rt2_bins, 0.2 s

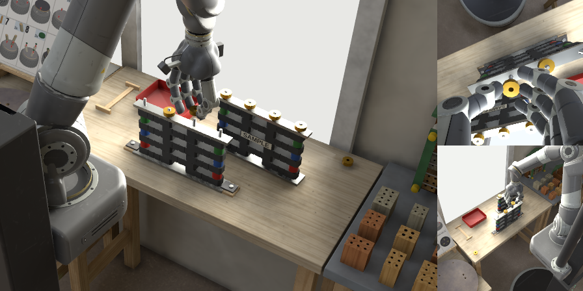R 493 -7 1054, 0 0 -100, 36 93 -1, 24, tips 0 -23 175, 30 20 177, 0 24 178, -30 19 177. Base. Camera -554 -716 1975, 66 40 -63, 56 -83 6

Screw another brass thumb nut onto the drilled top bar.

0 128 129 128 127 128 129 239 128 128 128 128 128 128 128 128 128 128 128 128 128 128 128
